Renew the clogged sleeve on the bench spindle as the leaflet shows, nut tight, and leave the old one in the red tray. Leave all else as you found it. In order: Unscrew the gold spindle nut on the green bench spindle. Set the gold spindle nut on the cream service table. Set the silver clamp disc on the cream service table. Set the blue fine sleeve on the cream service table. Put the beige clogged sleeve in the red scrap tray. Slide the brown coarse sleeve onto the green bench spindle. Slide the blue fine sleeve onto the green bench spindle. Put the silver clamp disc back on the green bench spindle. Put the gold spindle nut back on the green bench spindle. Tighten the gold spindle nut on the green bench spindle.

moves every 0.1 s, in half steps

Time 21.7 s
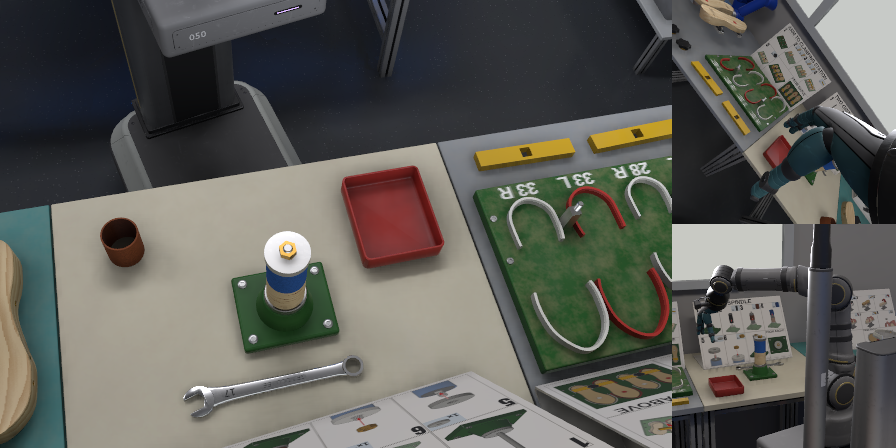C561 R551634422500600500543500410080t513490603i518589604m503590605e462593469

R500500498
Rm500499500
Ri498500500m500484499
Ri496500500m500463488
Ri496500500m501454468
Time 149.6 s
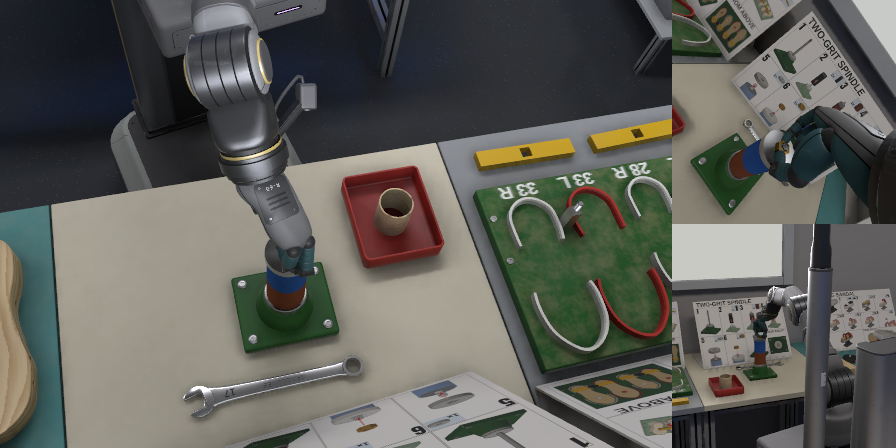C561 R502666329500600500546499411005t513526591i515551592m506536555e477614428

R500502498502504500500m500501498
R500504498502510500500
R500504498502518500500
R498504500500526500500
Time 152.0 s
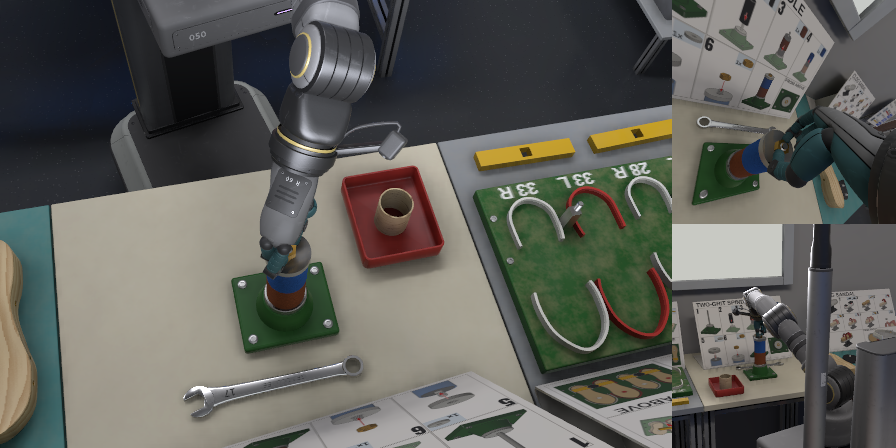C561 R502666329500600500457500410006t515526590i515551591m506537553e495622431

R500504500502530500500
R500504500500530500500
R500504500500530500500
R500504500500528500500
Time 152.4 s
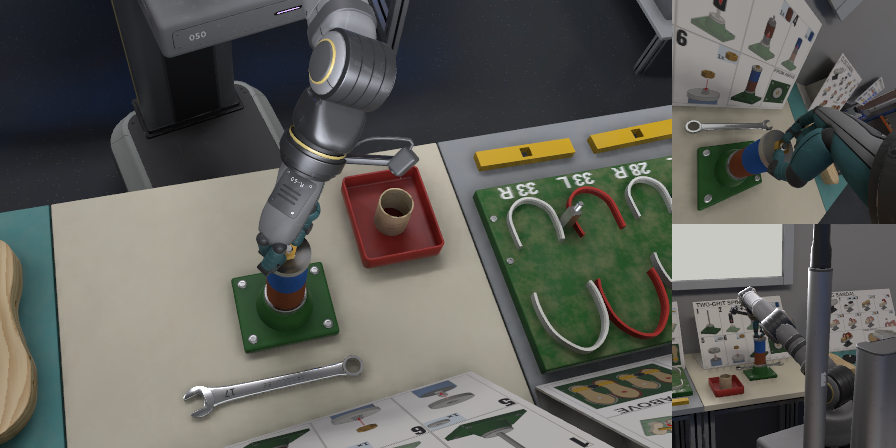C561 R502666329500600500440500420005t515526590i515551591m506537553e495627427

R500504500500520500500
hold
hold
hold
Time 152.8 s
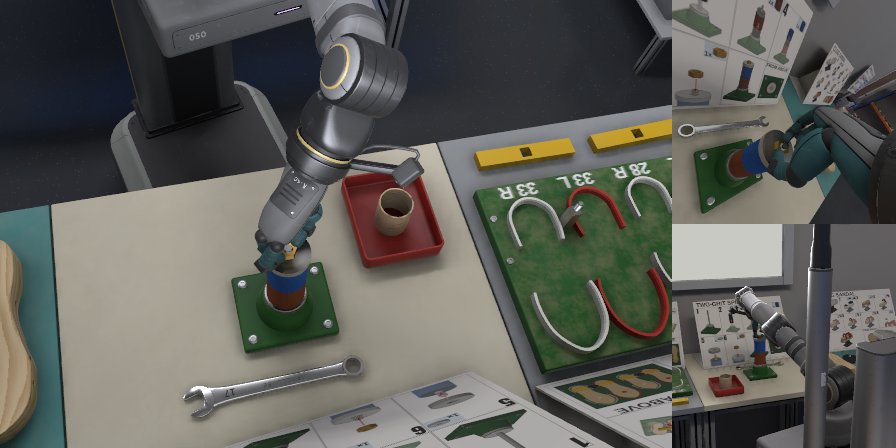C561 R502666329500600500433500426005t515526590i515551591m506537553e495630425

R500500500
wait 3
Rt503520487i504480487
Rt501509496i502491496
Rt500499500i499500500
R500500498i500501500
Rt500498500i499502500
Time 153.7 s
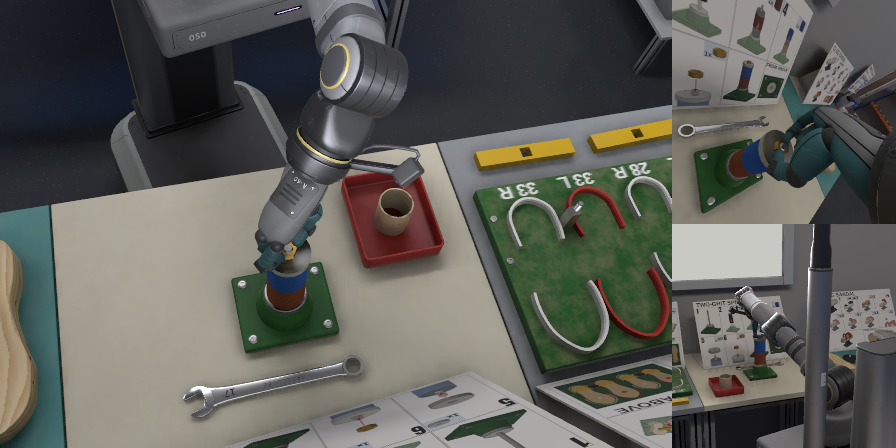C561 R502666329500600500433500426007t515525591i515552592m506537553e495630425

Rt500497500i500502500
Rt499495500i499505500
Ri499506500m500499504
Ri499506500m500499506
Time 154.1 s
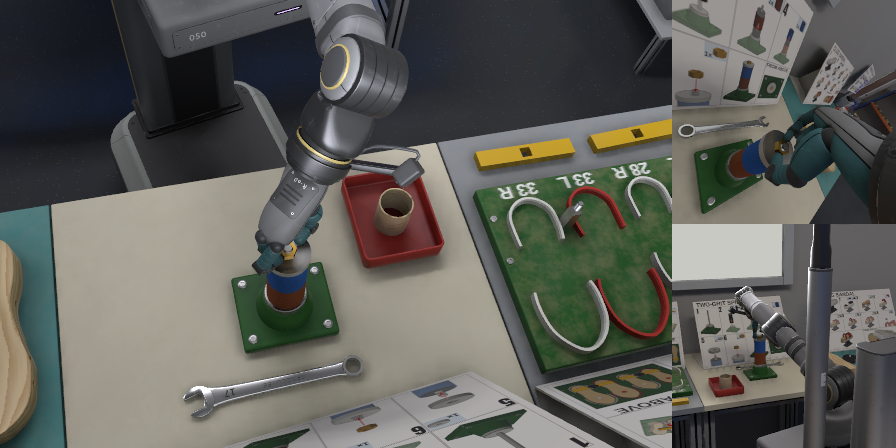C561 R502666329500600500433500426013t514521591i514556591m506537554e495631425

Ri500505500m500499506
Ri500503500m500500505
Rt500501500
Rt500502499i500499500m500501502
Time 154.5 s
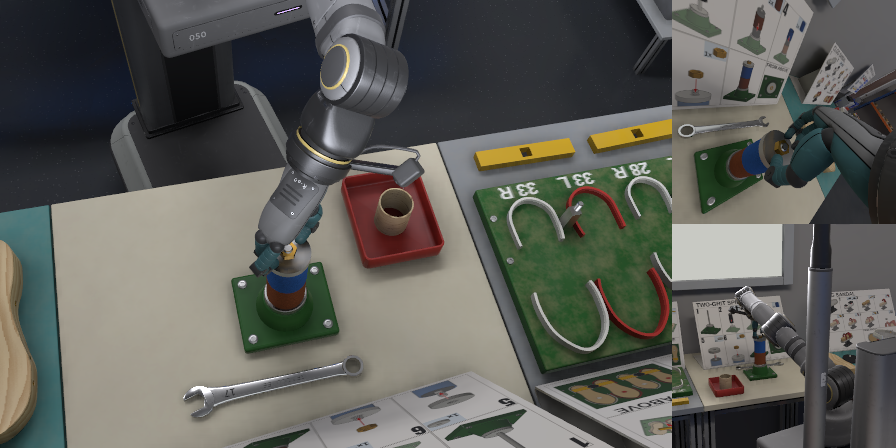C561 R502666329500600500433500426016t514520591i514561591m506536561e495631425

Rt500506498i500494499m500500499
Rt500510497i501490497m500500497
Rt501510497i502491497
R498500500500498500500t500495502i499503502m500500502
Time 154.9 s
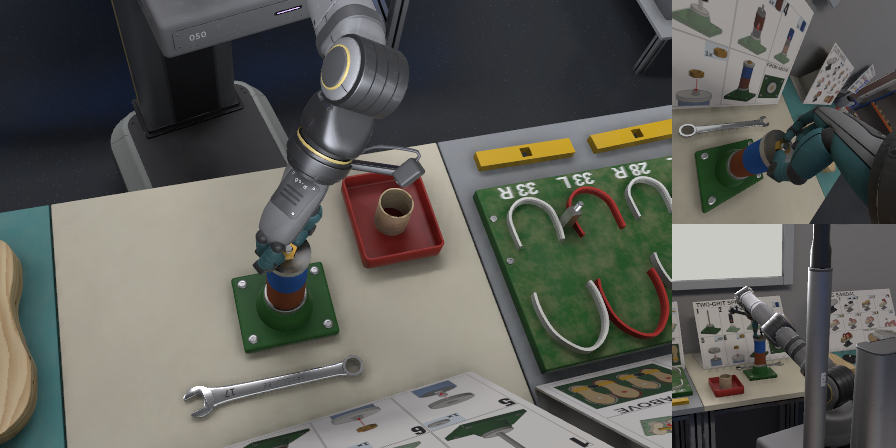C561 R502666329500600500433500426006t514526589i515553589m506537559e495631425

R498500498500488500500t500493502i499506503
R500500498500472500500t500492502i499507503
R500500500502460500500i499504501
R500500500502452500500t500499500
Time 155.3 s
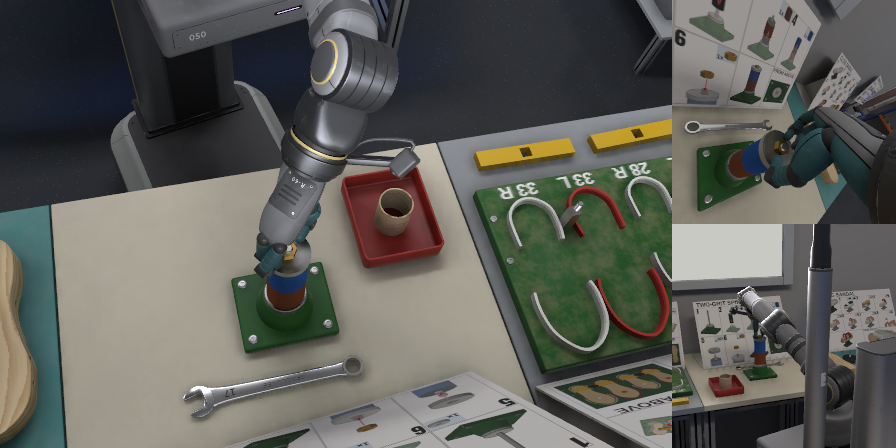C561 R502666329500600500444500417016t514519591i514559592m506536562e495626428

R500500498502440500500t500501500
R500500498500424498500
R500500498500412498500t500501500
R500500498500408498500
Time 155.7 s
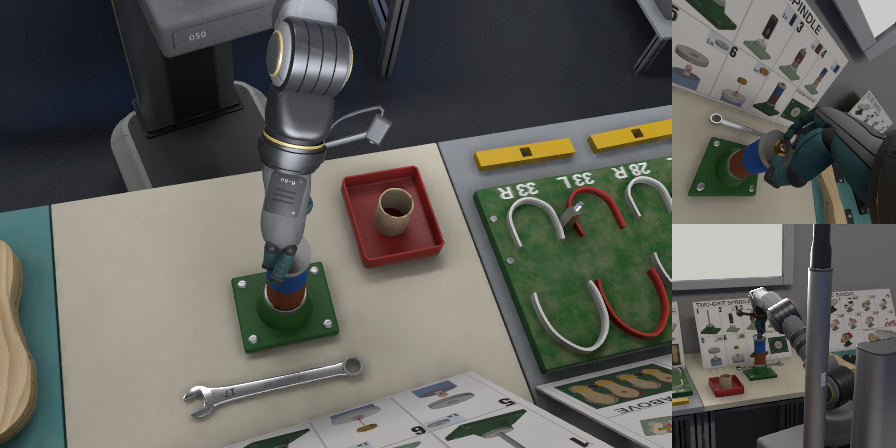C561 R502666329500600501483501401016t514519591i514559591m506536562e490617432

R500502498500406500500i500500501
R500500498500408500500
R500500498500432500500
R500500498500462498500i500500501
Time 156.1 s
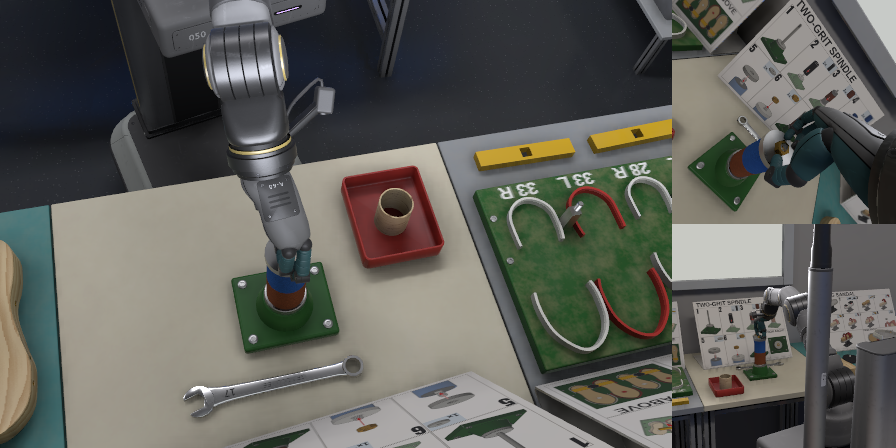C561 R502666329499600500536500407015t514520591i514559592m506536562e478613429

hold
hold
hold
Rt500501500i500498500
Rt501505500i501494500
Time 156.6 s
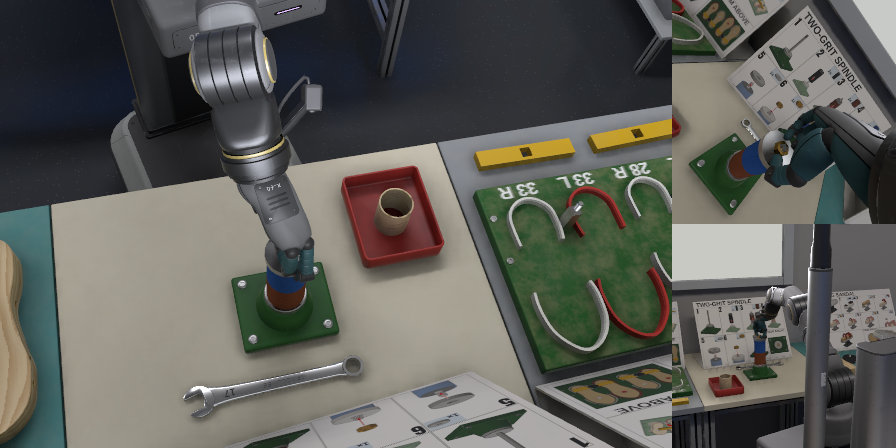C561 R502665329500600500541500409015t514520591i514559592m506536562e477613429

hold
Ri500495500
Ri501495500
Rt499497499i500495500
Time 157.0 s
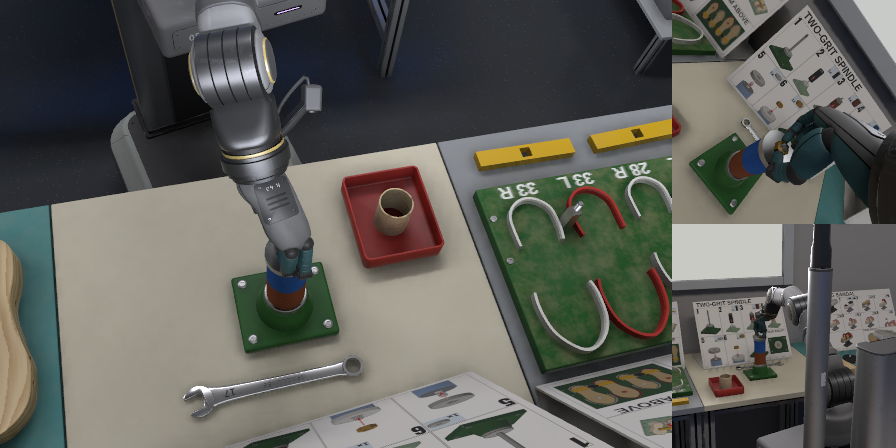C561 R502666329500600500541500409007t515524591i515552592m506536562e477613429

Rt500505497i501494497
Rt501515492i503486491m500500498
Rt503523487i505480484m500500497
Ri505479484
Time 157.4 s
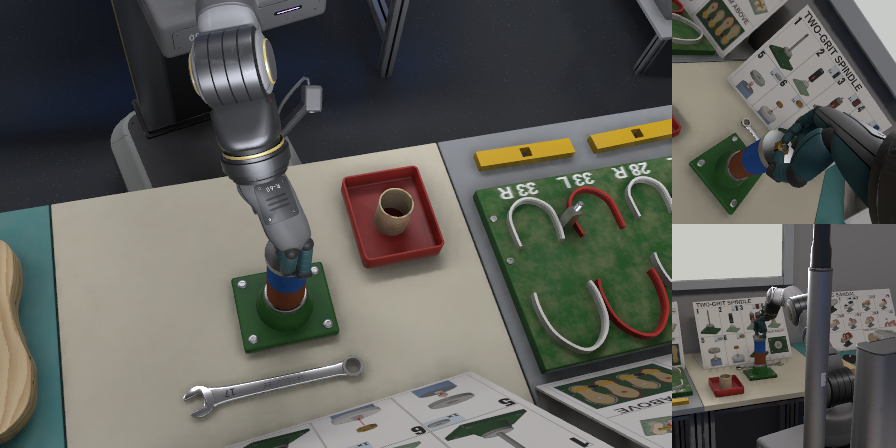C561 R502666329500600500541500409006t515525590i515551592m506537560e477614429

Rt503524486i506477483m500500497
hold
Rt503524485m500500497
hold
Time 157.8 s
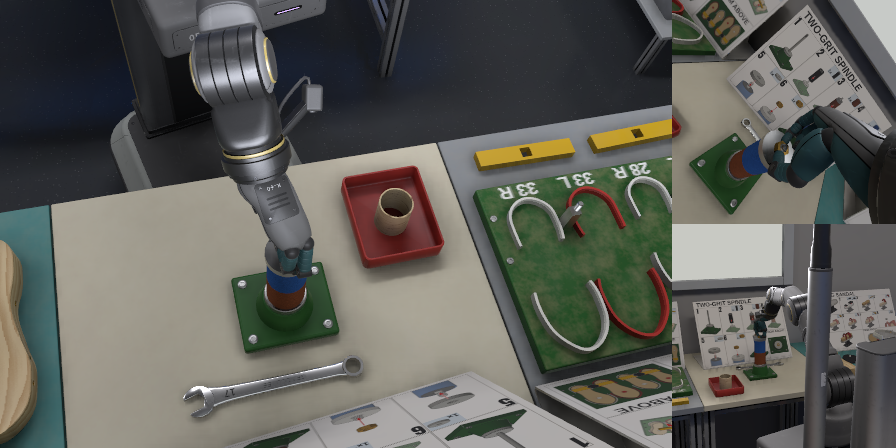C561 R502665329500600500541500409005t514525591i515551592m506537557e477613429

hold
R498504500500504500500m500500498
R498504500500510502500
R498504500500520502500
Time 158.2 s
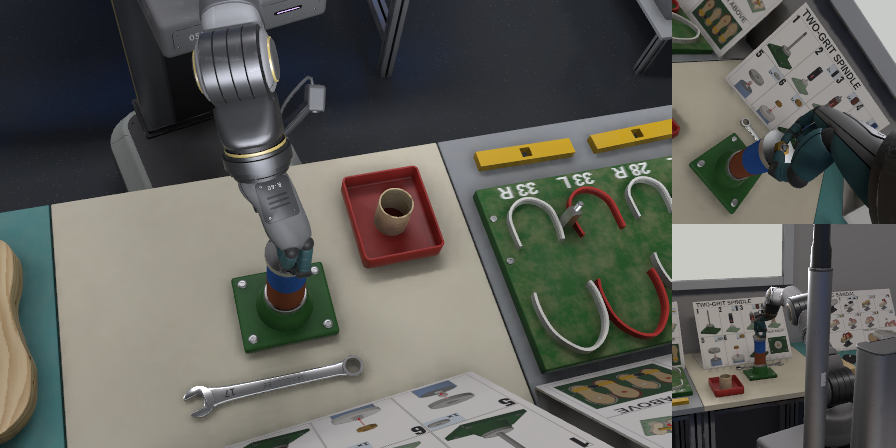C561 R502665329500600500538500407005t514526591i515551592m506537554e477613429

R498504500502526500500m500501498
R498504500500530500500
R498504500500530500500
R498504500500530500500
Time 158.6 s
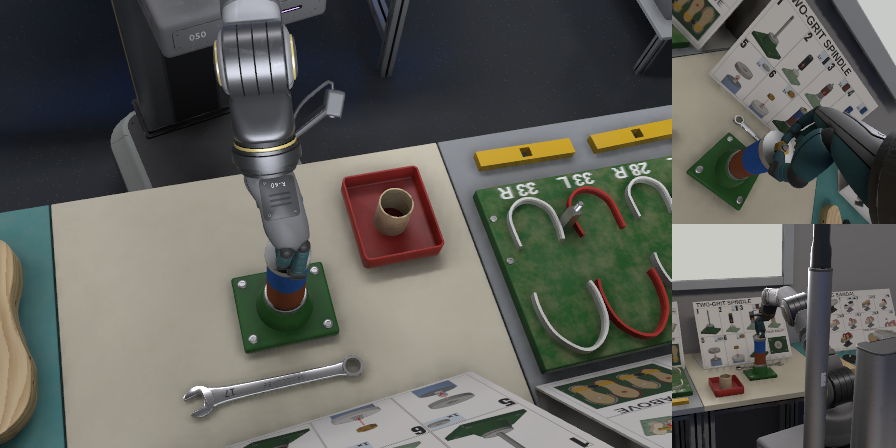C561 R502666329500600500521500402006t513526591i515551592m506538553e481613431

R498504500500530500500
R498504500500530500500
R498504502500532500500
R496504501500532500500
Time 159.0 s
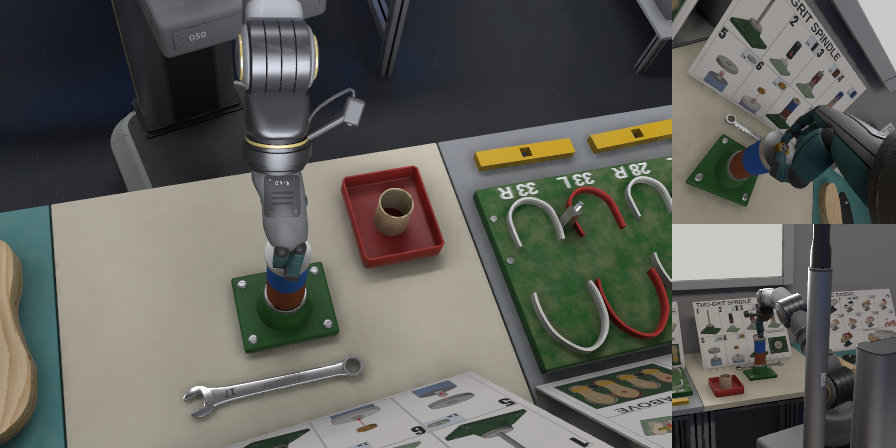C561 R503666329500600500503500400005t512526591i515551592m506538553e485614432

R497504503500532500500
R497504503500530500500
R495504503502530500500
R495504503502524502500
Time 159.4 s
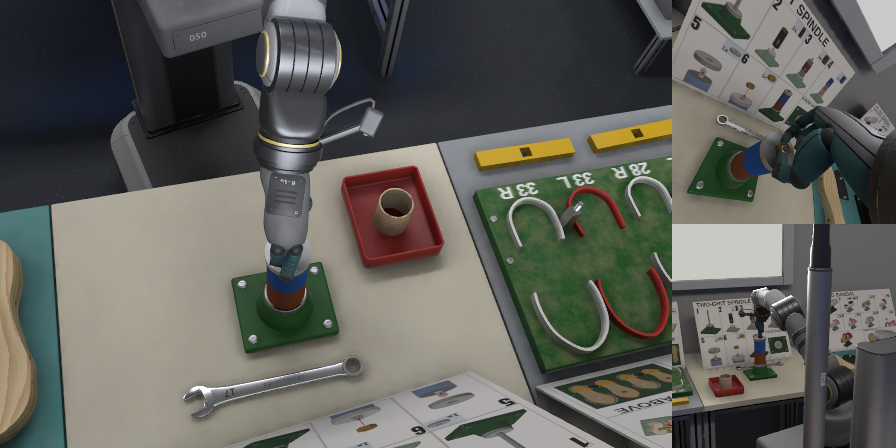C561 R503666329500600500488500401005t510526591i515551592m506538553e489616433

R498498500500494500500t509523484
hold
hold
hold
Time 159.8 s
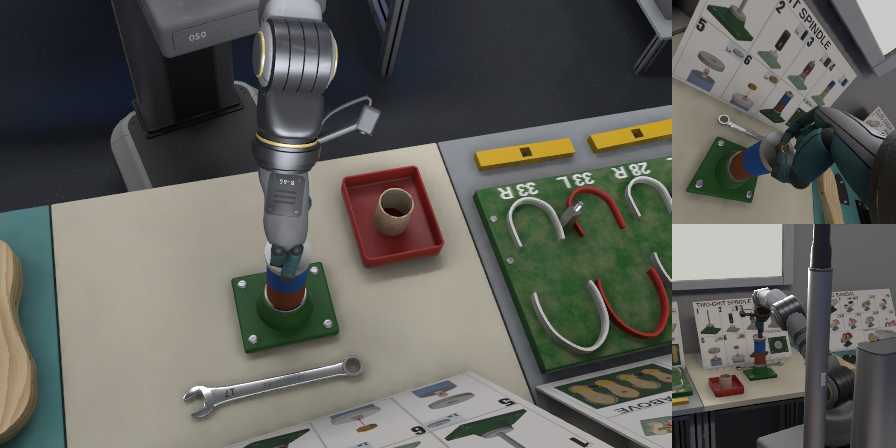C561 R503666329500600500491500400005t510526591i515551592m506538553e488615433

hold
R498498500500510500500
R498498500500518500500
R498498500500518500500t510524483
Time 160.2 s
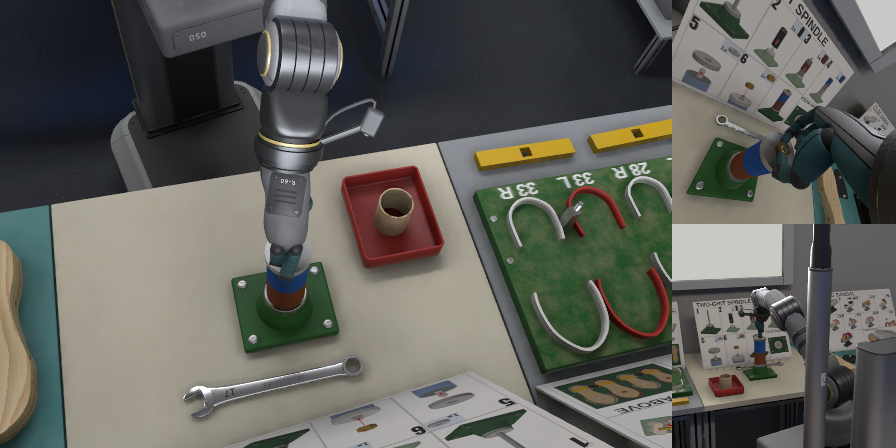C561 R503666329500600499485500401005t509526591i515551592m506538553e489616433

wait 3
Rt509519488i503482488
Rt504507497i501493497
Rt500499500i499500500
R498500500t499498500i499501500
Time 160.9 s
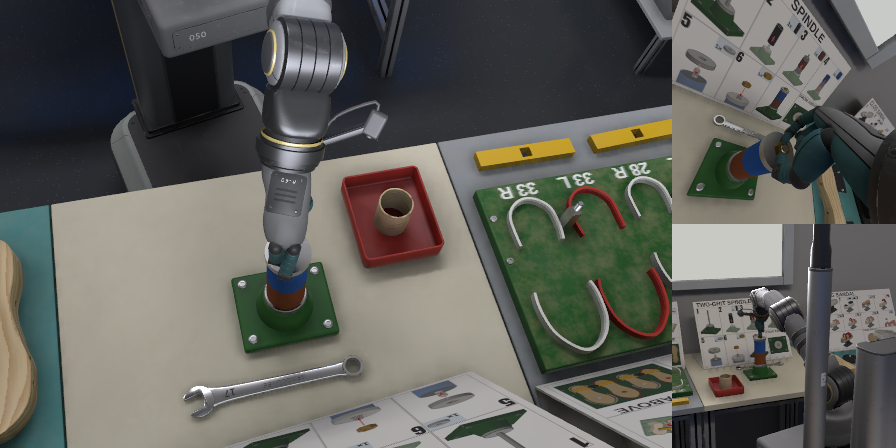C561 R503665329500600499482499402006t509525591i515551593m506538553e490616433

Rt500498500i500502500
Rt500497500i500503500
Rt501495499i500507499m500500501
Rt502495500i498509499m500499505
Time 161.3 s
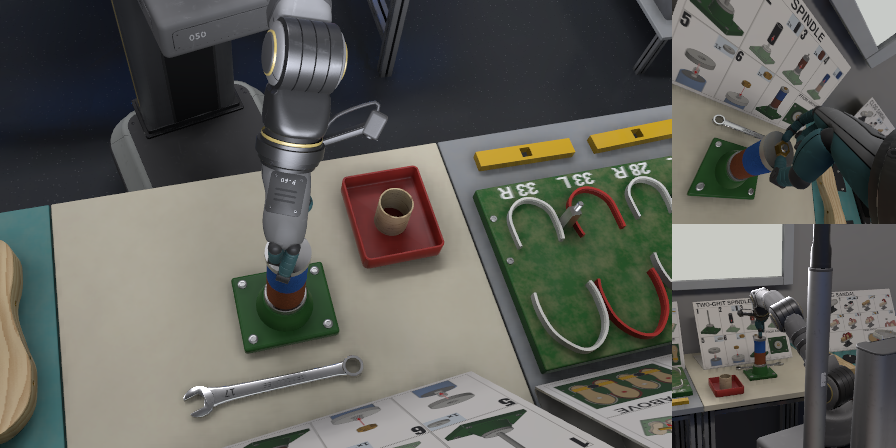C561 R502666329500600500482500402013t510521591i515556592m506537553e490616433

Rt503497500m500498506
Rt503499500i499502500m500499506
R500496500t502497500i499502500m500500505
R498478500t501492500i499507500
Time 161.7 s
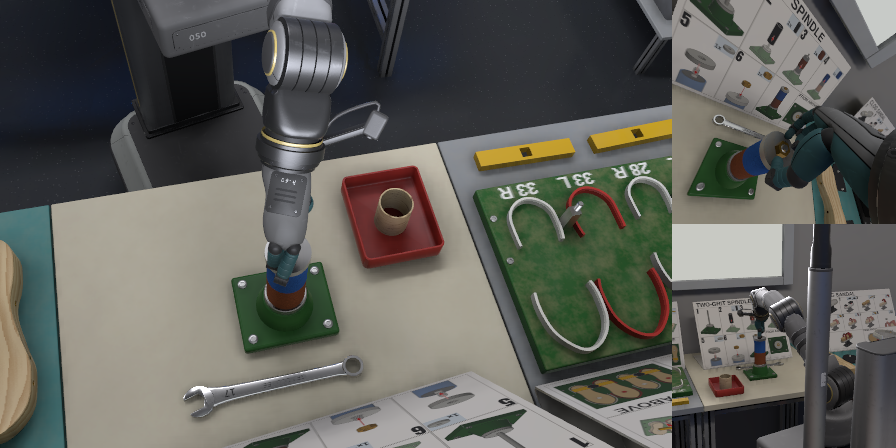C561 R503665329500600500482500402019t513517591i514562592m506536561e490616433

R497456505t500488503i499512504
R494444518500498500500t500486509i499516511
R490442537500494500500t500486512i500517512
R482442561502490500500t501483509i501515507
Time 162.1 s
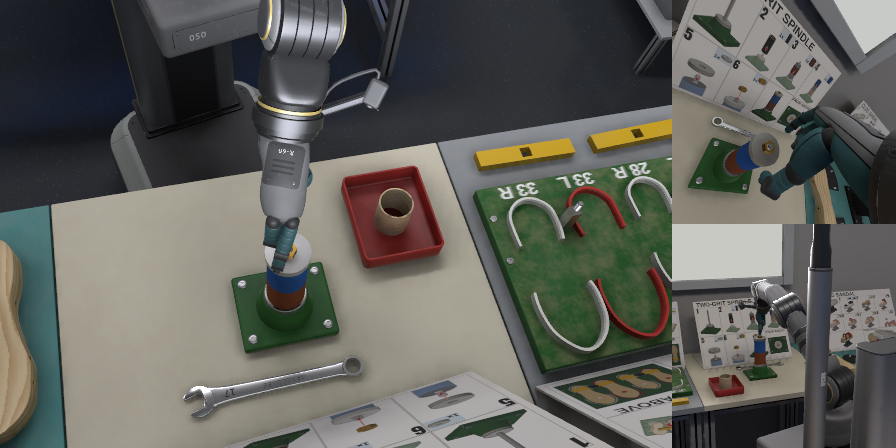C561 R501656333500600499484499401048t513500602i512584604m506536562e489613435

R478446576502486502500i501508501
R477456573502486502500t500493500
R482468557i500501500
R489482533502494500500
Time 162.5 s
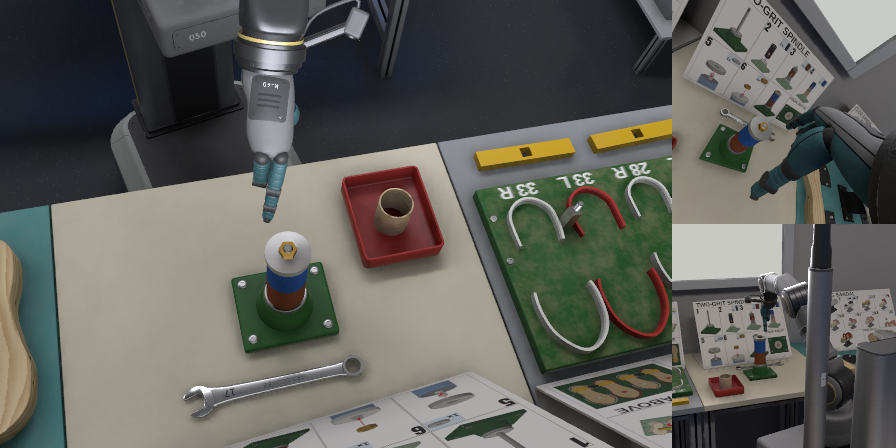C561 R498649345500600500491500400060t513490603i513589604m506536562e483602447

hold
hold
hold
hold
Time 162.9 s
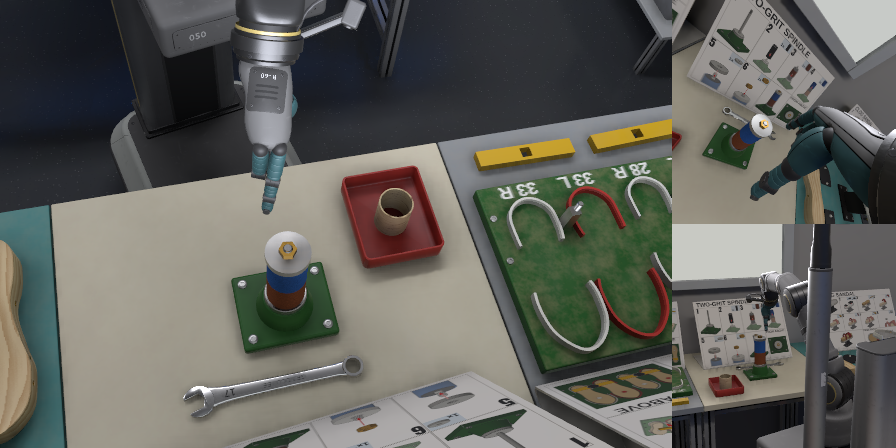C561 R498648346500600500492500400060t513490603i513589604m506536562e482601449

hold
hold
hold
hold
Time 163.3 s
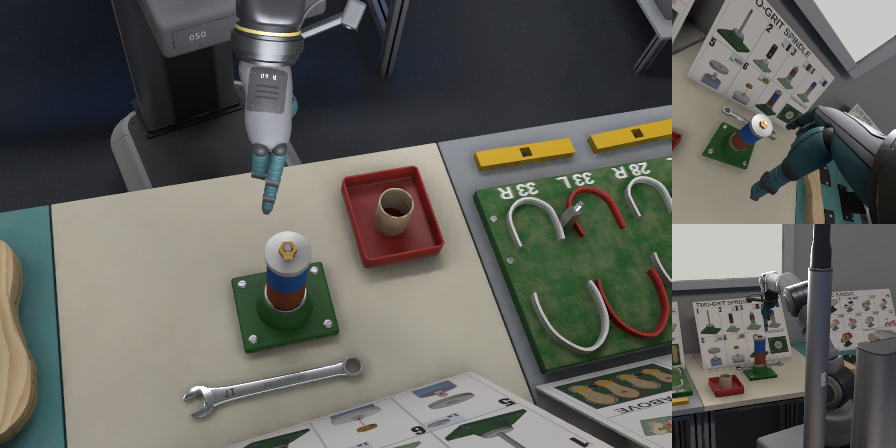C561 R498648346500600500492500400060t513490603i513589604m506536562e482601449

done
